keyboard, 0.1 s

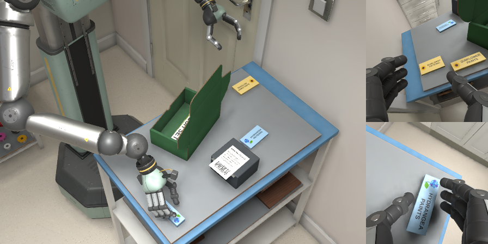R -43 1305 707, 44 78 -45, -40 -27 -87, 44, tips 0 -32 145, 23 30 146, 0 30 147, -23 30 147. L 168 1190 1351, 48 50 -72, -87 36 -33, 66, tips 0 43 145, 23 -41 147, 0 -41 147, -23 -41 147. Base. Camera 2137, 0 78 63, 100 0 0

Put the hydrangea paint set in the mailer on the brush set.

R> f5 x2 thumb 0 2 0 index 0 -2 0 middle 0 -2 0 ring 0 -2 0
